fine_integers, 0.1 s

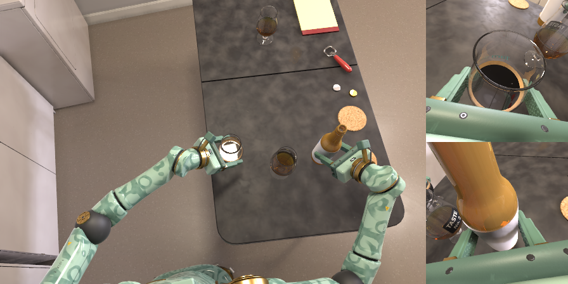R 410 -596 114, 76 33 -56, 40 -92 1, 59. L 487 -312 74, 19 -81 -56, -97 -23 -1, 81. Camera 125 -209 1088, 37 -4 -93, -21 -98 -4
40968,-59552,11423,-25638,-5424,-13618,5898,48728,-31246,7395,18443,-14686,9855,8091

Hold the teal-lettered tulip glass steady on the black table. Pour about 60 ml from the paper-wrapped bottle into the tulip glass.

41114,-59308,12264,-25542,-5808,-13535,4883,48749,-31212,7343,18457,-14691,9852,7700
